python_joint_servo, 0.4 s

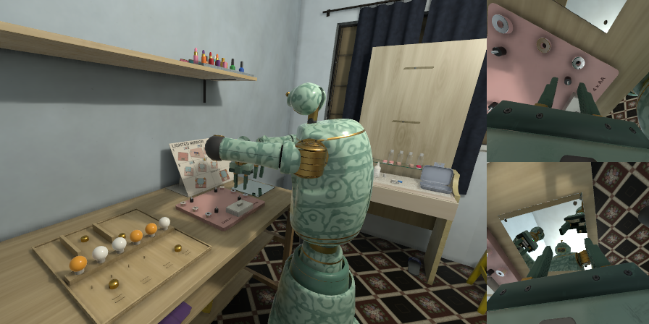R joints 60 77 -57 125 112 -95 89, 409 -323 58, 4 16 -99, -26 -95 -16, 62. L joints 105 7 -98 101 121 -99 31, 420 -35 89, -1 0 -100, -100 6 1, 39. Torso joints 232. Base. Camera 66 972 500, 31 -91 -26, -94 -34 5
right.servo_j([1.049, 1.352, -0.989, 2.188, 1.946, -1.666, 1.559])
right.gripper.move(0.062)
left.servo_j([1.825, 0.121, -1.707, 1.763, 2.116, -1.727, 0.541])
left.gripper.move(0.039)
torso.move(0.232)
base.move(0.000, 0.000, 0.000)

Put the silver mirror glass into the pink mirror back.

right.servo_j([1.050, 1.351, -0.989, 2.189, 1.948, -1.668, 1.557])
left.servo_j([1.910, -0.081, -1.750, 1.467, 2.266, -1.618, 0.997])
left.gripper.move(0.062)
